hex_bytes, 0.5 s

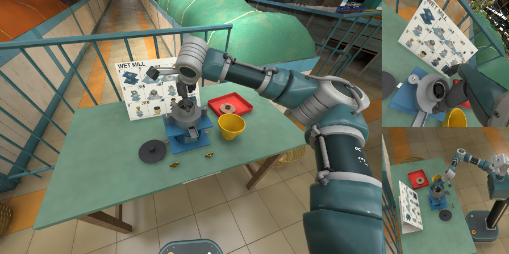R -25 334 447, 6 100 1, -25 1 97, 93, tips 16 -7 125, 24 101 125, 6 101 126, -10 40 62, -21 39 57. Base. Head -3 47. Camera 566, 0 74 67, 100 0 0

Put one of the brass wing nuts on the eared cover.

7F37F37DB8008008000D67F580F7FF8017DA8008007E98008018018238027FD810800800800800800
